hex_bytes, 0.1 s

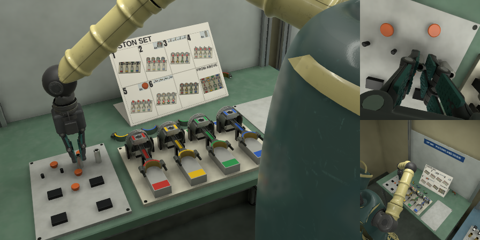R -334 619 849, -1 100 0, 92 0 38, 13. Base. Camera 675, -3 52 85, 100 5 0

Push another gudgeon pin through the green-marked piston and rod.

8027FF7D0800800800FF1800800800
